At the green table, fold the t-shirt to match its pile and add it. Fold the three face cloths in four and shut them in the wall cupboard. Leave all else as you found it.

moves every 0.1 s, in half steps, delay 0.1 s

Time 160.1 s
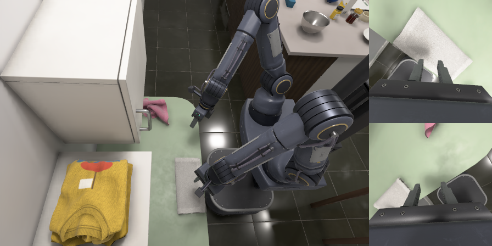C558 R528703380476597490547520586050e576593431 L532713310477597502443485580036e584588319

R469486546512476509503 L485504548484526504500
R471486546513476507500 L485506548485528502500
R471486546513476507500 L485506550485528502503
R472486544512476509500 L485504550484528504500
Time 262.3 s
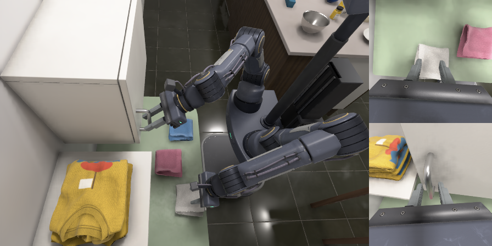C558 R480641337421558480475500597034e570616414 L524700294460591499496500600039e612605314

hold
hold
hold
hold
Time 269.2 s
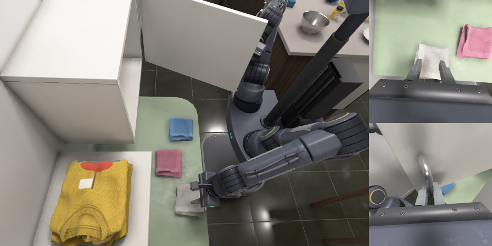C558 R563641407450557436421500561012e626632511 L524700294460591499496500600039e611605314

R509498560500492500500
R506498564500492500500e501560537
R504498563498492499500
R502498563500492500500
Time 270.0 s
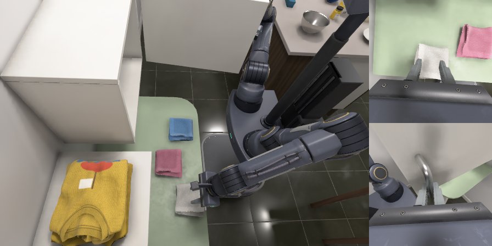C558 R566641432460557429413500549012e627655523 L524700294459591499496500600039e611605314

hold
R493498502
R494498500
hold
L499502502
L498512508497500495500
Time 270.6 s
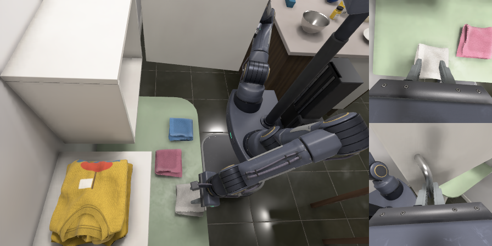C558 R566641433460557428412500548012e627656524 L524700294460591499496500600039e611605314

R496498501 L498524516493498488503
R498498501e496500501 L499538527491496479500
L501548535488494474504
R500498500 L499552537487494472500
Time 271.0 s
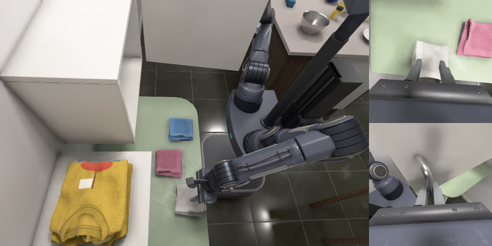C558 R566641434460557428413500549012e626657524 L524706299470595493495506600039e604607310

R502498501 L499550535487494472503
L501552537487494472500
L503550536486494474500
L503544530489494479500e431530494
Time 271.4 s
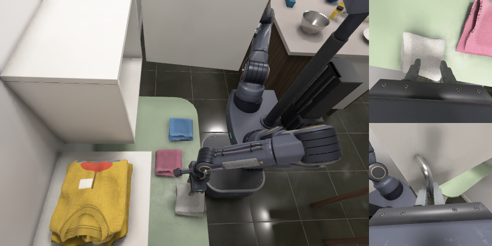C558 R566641434460557429413500549012e626657524 L524718307492598482493518598044e587612308

L503536521494496484500
L503530511
L501526502
L502524501500500500500
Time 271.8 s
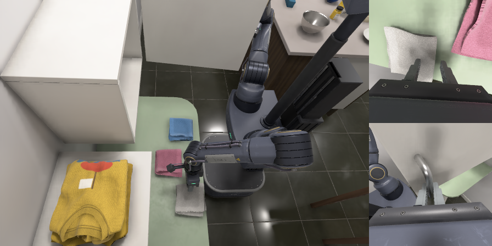C558 R566641434460557429413500549012e626657524 L524726311502597478492523597044e579616307

L502522501
L502514499
L502510499
hold
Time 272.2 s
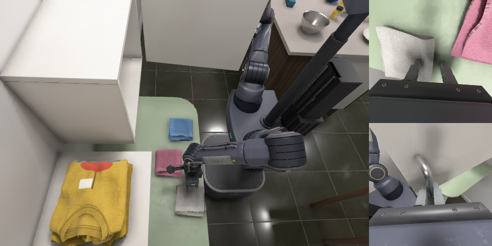C558 R566641434460557429413500549012e626657524 L524730311502597477493523597044e576618307

hold
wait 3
R503498497
hold
hold
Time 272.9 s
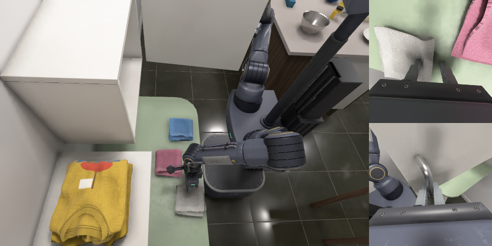C558 R566641434459557429413500549012e627657524 L524730311502597477493523597045e576618307

hold
L501500496498500499496
L502500494494500500490
L502500492492500500500
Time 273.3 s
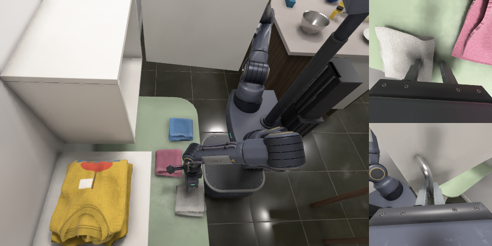C558 R566641434459557429413500549012e627657524 L524730310502597475493525596041e576618307

L502500492490500499488
L502500492490500499500
L502500494490500499495
L502500494490500499500
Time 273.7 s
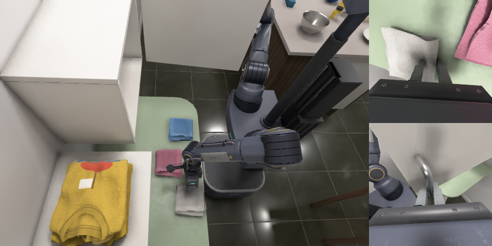C558 R566641434459557429413500549012e627657524 L524730309502594467493533594025e574618309

L502500494490500499495
L502500492488500499500
L504502493486500498496
L503500495488500499500
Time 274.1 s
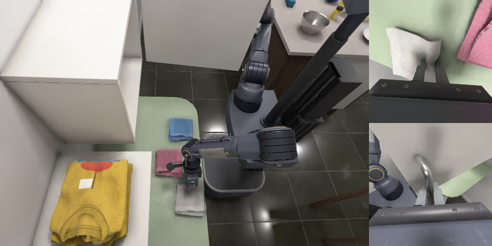C558 R566641434459557429413500549012e627657524 L525730308503591459493541591018e571618311

L502500494488500499491
L502500494488500499491
L502502494490500499493
L503502497494500500493
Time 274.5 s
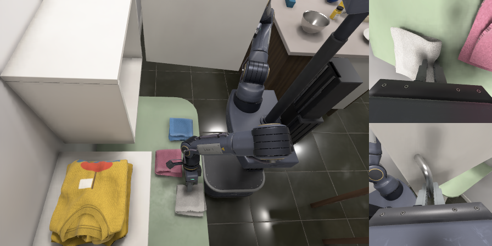C558 R566641434460557429413500549012e626657524 L524730307504587451494549587013e568619314

L503502497498500501494
L503502497500500500494
L502502499500500500494
L502502499
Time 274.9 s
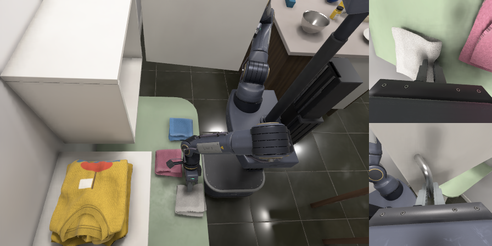C558 R566641434460557429413500549012e626657524 L524730307503586450493550586013e568619314

hold
hold
L503494497
L503484497501502498500
L503474497
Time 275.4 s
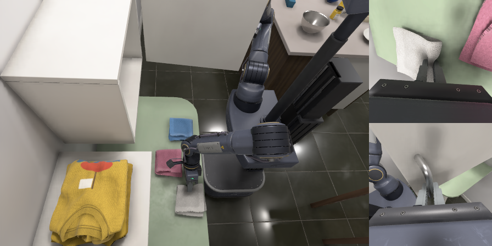C558 R566641434459557429413500549012e627657524 L525728307504586450494550586012e569618314

L501464496498504499500
L501460496
L501458496498506501500
L498452501496512501500
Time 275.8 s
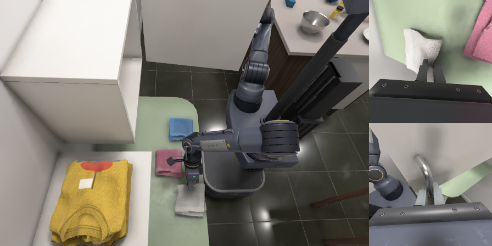C558 R566641434459557429413500549012e627657524 L525720306502586449497551586012e575615314

L494444509496518501500
L493438513494520500500
L493438511494522500500
L491440512494522500500
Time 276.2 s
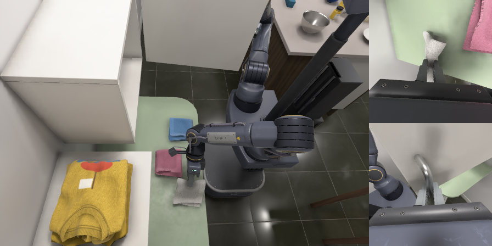C558 R566641434460557429413500549012e626657524 L523707308493584445509555583012e583610316

L490440514494522500500
L489440526493526502500
L490444537493528504500
L488444545493528504500
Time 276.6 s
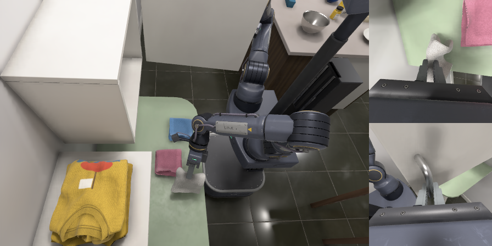C558 R566641434460557429413500549012e626657524 L520694314481580444524559577012e591607317

L488444545495528505500
L490444547495530505500
L490446547493530504500
L489444549492530506500
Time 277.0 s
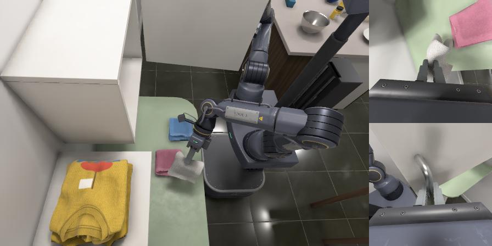C558 R566641434460557429413500549012e626657524 L518682325466577446538564567011e597605318

L489446549494530507500
L489446549495528505500
L489444549493528504500
L489444549493530504500
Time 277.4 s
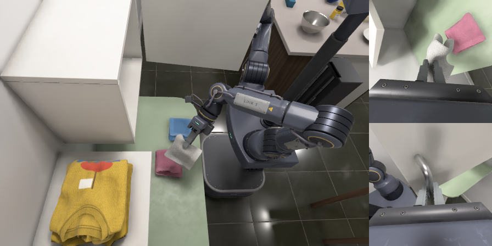C558 R566641434460557429413500549012e626657524 L515670336452572451549569554011e602604318

L491446549495530505500
L491444549494530507500
L489444551492530506500
L485446550494528507500
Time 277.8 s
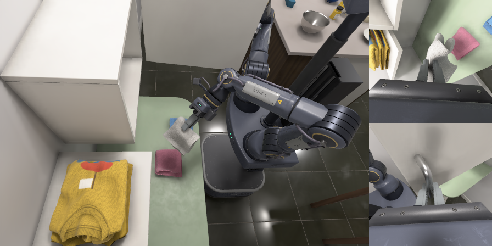C558 R566641434460557429413500549012e626657524 L513658347439568460556573538010e605604318

L481448551496526509500
L477448550496524509500
L475450549496522509500
L473452547497522512500
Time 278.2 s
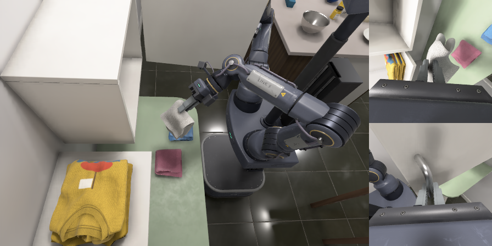C558 R566641434460557429413500549012e626657524 L507647358428563470558578525010e603604319

L475452549497522512500
L475452549497522512500
L475452549497522512500
L475450549497522512500
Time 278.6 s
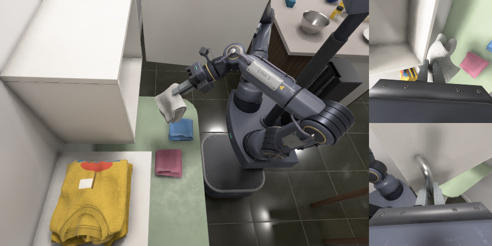C558 R566641434460557429413500549012e626657524 L501637369419556481554583514010e600604321

L474450551497522512500
L477450550499522512500
L477452548499520512500e476502504
L485464533498516508500
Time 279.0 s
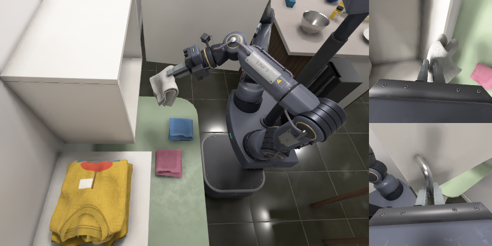C558 R566641434460557429413500549012e626657524 L496626381413549493549587505010e595604323

L491480518498510506500
L498490508
hold
hold
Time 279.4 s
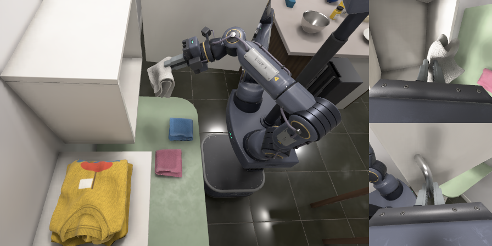C558 R566641434460557429413500549012e626656524 L494624383412547497547588502010e593604323

hold
hold
hold
L503498495
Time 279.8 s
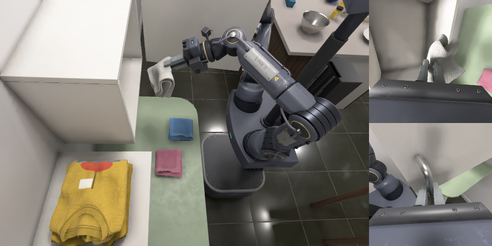C558 R566641434460557429413500549012e626656524 L494624383412547497547588502010e593604323

hold
hold
hold
hold
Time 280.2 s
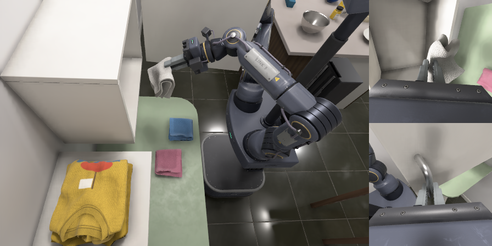C558 R566641434460557429413500549012e626656524 L494624383412547497547588502010e594604323

hold
L501498496
hold
hold
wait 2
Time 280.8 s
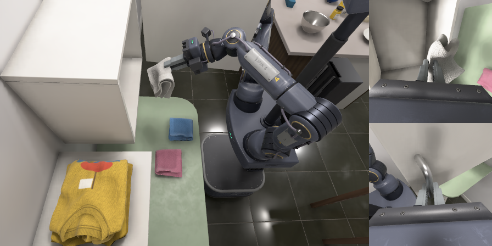C558 R566641434460557429413500549012e626656524 L494624383412547497547588502010e594604323

hold
hold
hold
hold
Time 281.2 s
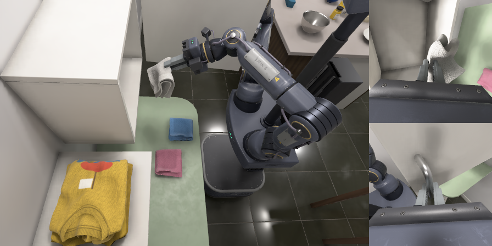C558 R566641434460557429413500549012e626656524 L494624383412547497547588502010e594604323

hold
hold
L492498508499500504500
L477496519498500506500
L461492531499500510500
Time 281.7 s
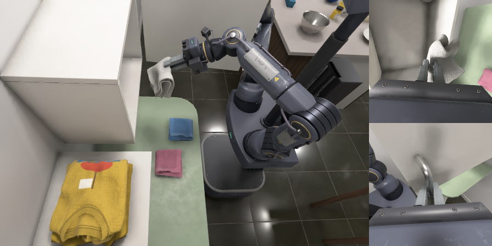C558 R566641434460557429413500549012e626656524 L493624384411546496546589502010e591604325

L451490539500502515500
L447490544500502515500
L448488542500500515500
L448488542498500514500
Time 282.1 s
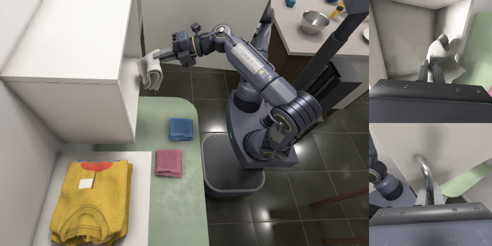C558 R566641434460557429413500549012e627656524 L481622393407538497538593501010e580607333

L449490536498500514500
L447494519499500510500
L447498505500500506500
L445500498500500506500
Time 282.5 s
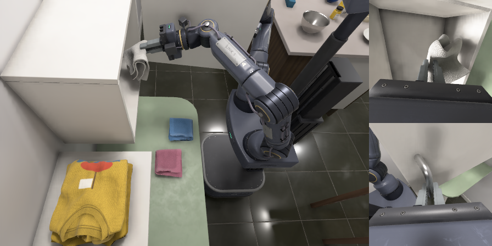C558 R566641434460557429413500549012e626657524 L469621400405530496530595501010e571610340

L445500498500500506500
L445498498500502506500
L445498498500502506500
L447498498500500506500e462528519
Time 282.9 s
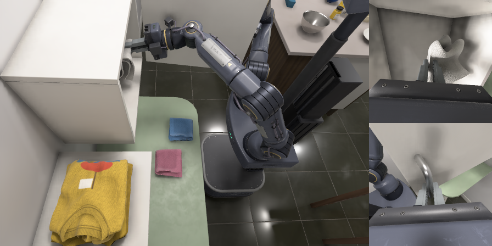C558 R566641434460557429413500549012e627657524 L456621400404527497527596501010e564615344

L447498498
L447500498501500504500
L446500500500500506500
L446498500498500506500
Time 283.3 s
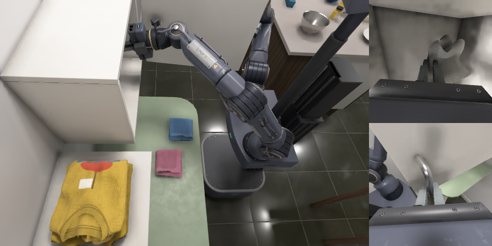C558 R566641434459557429413500549012e627657524 L444621400403524497524597501010e556621350

L451498500500500506500
L463498499
L480498499
L494496498499500502500
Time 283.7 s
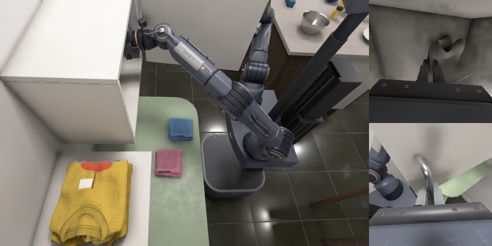C558 R566641434459557429413500549012e627657524 L434622401402521496521598501010e551627355

L501498498
hold
L503498497
hold
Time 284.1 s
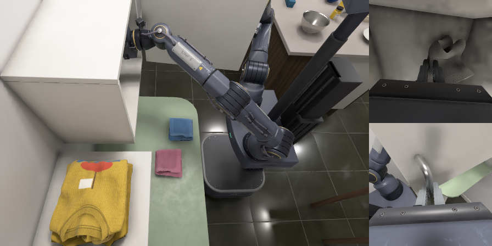C558 R566641434459557429413500549012e627656524 L433622401402521496521598501010e550628356

hold
hold
hold
hold
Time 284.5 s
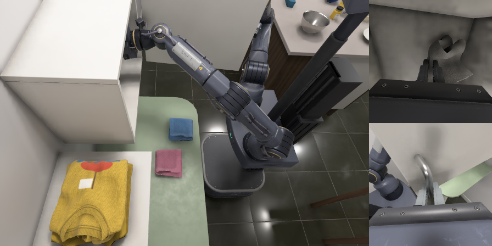C558 R566641434459557429413500549012e627656524 L433622401402521496521598501010e550628355

hold
hold
hold
hold
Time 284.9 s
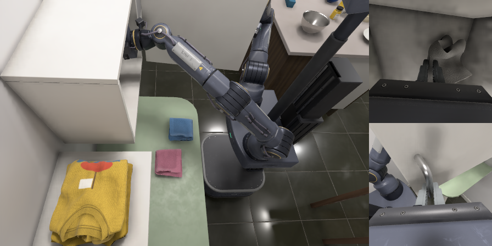C558 R566641434459557429413500549012e627656524 L433622401402521496521598501010e550628355

hold
hold
hold
hold
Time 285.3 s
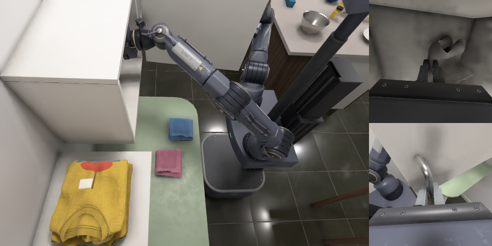C558 R566641434459557429413500549012e627656524 L433622401402521496521598501010e550628355

L501504498
L501510498
L499520498
L501524496
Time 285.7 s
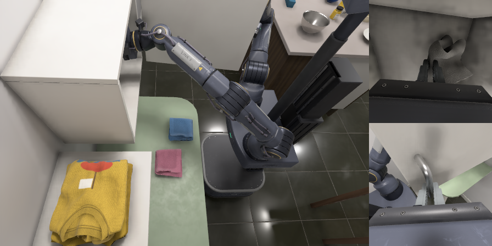C558 R566641434459557429413500549012e627656524 L433623401402521496521598501010e550628355

L507526498
L515524498
L525524498
L533520498
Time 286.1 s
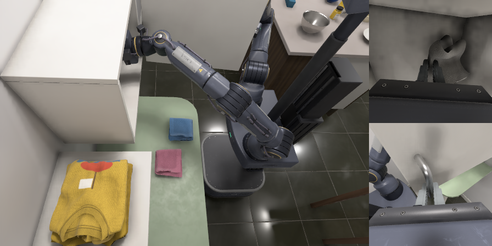C558 R566641434460557429413500549012e627657524 L434630401402521496521598501010e552625352

L537522499e514482477
L540524498e514484477
L540522498501500498500
L539524500
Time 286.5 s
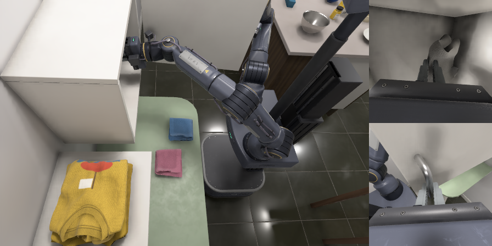C558 R566641434460557429413500549012e627657524 L442635401402521496521598501010e556621347

L537526499501500496500
L535528499502500494500
L533530498500500494500
L532530498500500494500
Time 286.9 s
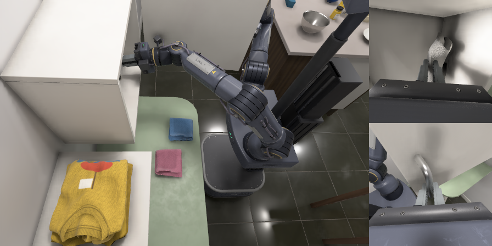C558 R566641434460557429413500549012e627656524 L450641401403524497524597501010e559618345

L527530499500500492500
L523528498500500492500
L519528499500500492500
L515526498502500494500
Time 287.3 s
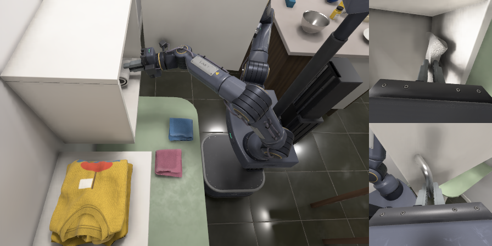C558 R566641434460557429413500549012e627656524 L455648401404529497529596501010e561617343

L511518499502500494500
L509510498
hold
L502500499500500500495
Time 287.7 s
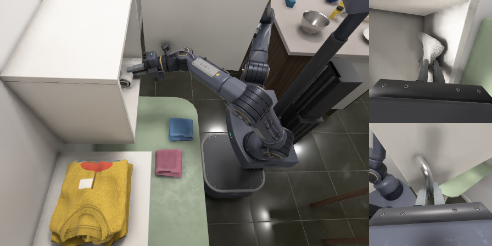C558 R566641434460557429413500549012e627656524 L457652402405532497532595501010e561617343

hold
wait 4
L503500497500500500510
L503498497500500500509
hold
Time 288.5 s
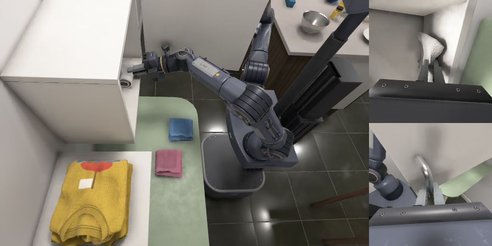C558 R566641434460557429413500549012e627656524 L457652402405532497532595501010e561617343

L502498499
L502498499500500500505
L502496499
L502494499500500500510
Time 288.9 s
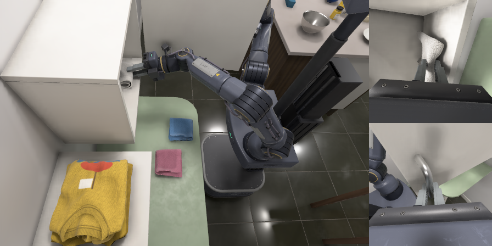C558 R566641434460557429413500549012e627656524 L457652402405533497532595501018e561617343

hold
hold
hold
L505496497
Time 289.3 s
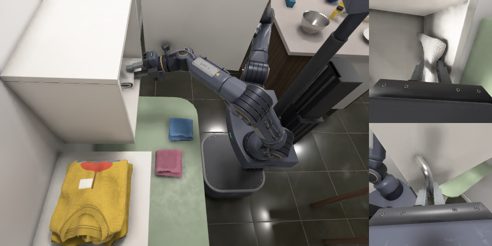C558 R566641434460557429413500549012e627656524 L457651402406533497533595501028e561617343

L511498497
L519498499
L527498499
L537496499
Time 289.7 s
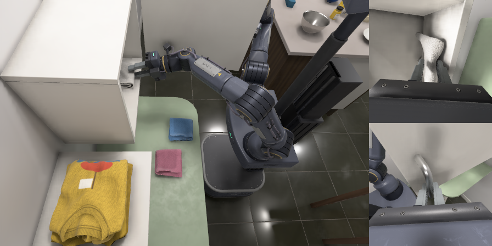C558 R566641434460557429413500549012e627656524 L461651402405533497533595501028e563616343

L548494500
L546490499501500498500
L536484497501500496500
L533476492502500494503
